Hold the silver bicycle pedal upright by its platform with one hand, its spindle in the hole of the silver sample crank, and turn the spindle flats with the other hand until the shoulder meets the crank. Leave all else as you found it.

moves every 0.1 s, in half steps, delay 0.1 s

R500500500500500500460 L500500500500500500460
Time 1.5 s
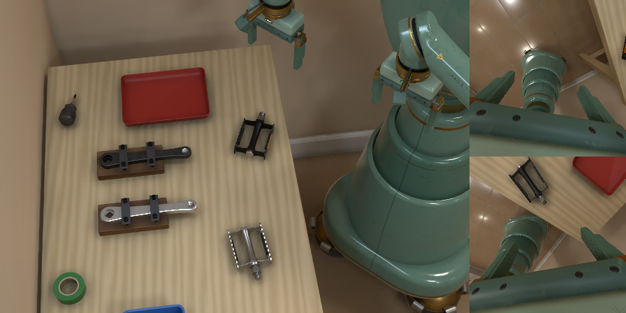C555 R515813534500600499422501563110e494755604 L576808486500600500421500562110e624759433

R497500483500498500460 L492502489498504504460
R492502456500496500460 L480508473494510508460
R486506427503484499460 L465512452490514513472
R480510406504470497465 L453516440488518516500e523532502
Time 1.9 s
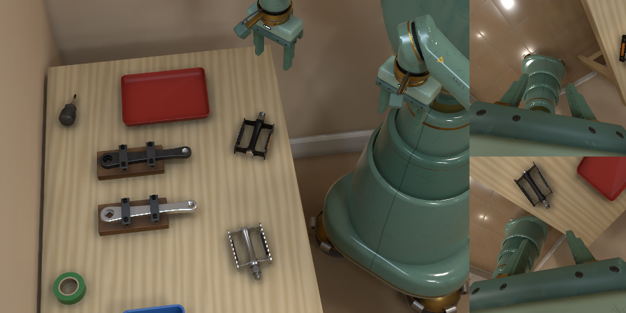C555 R514813528501600499420501561047e493758599 L573809482497600497425499566050e625760433

R478510398505456498500 L448518433487522518500e529542505
R478510403507444499500 L444518431486524520500e530544507
R481510414507436499500 L445518429485524522500
R484512426507434499500 L446518428485524522500
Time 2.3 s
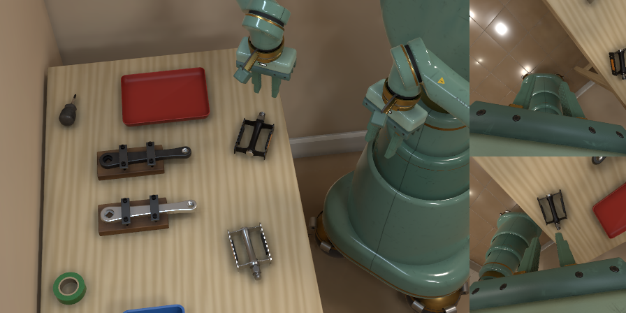C555 R510815508502600505405501530028e493767578 L562812468483598490436497577042e630768433

R484510435507434499500 L445518429485524522500
R486510442508434502500 L444516431485524522500
R487510447507434503500e524520436 L447516435486522520500
R487510452507432503500e528522442 L452514442487520518500
